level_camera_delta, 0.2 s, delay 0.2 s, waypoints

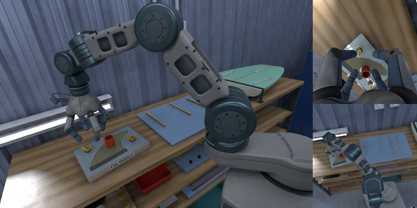R -277 337 512, -7 100 4, 73 2 69, 67, tips 0 -43 158, 42 0 158, 0 43 158, -42 0 158. Base. Camera 445, -4 43 90, 100 10 0

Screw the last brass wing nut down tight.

R575450554510515523503t500499500i502500500m500501500r499500500 B500500500
